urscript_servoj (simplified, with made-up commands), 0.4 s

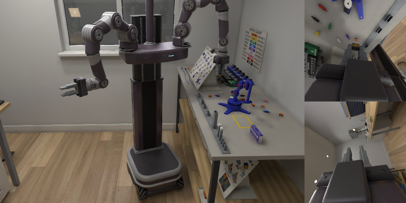R joints 51 58 37 98 18 -103 99, 302 -603 249, 35 -94 0, 8 3 -100, 26. L joints 56 14 47 110 -11 11 -45, 202 413 203, -5 0 -100, 1 -100 0, 23. Torso joints 863. Base. Camera 1545 -543 725, -86 30 -42, 33 94 -1
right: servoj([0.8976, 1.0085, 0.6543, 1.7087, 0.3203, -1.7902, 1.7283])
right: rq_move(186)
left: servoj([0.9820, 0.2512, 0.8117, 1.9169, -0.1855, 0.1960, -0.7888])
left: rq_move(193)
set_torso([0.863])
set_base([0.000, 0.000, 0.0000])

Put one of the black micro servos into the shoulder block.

right: servoj([0.8951, 1.0096, 0.6533, 1.7073, 0.3230, -1.7883, 1.7277])
left: servoj([0.9797, 0.2520, 0.8116, 1.9156, -0.1845, 0.1964, -0.7874])
left: rq_move(219)
set_base([-0.031, 0.050, -0.2169])
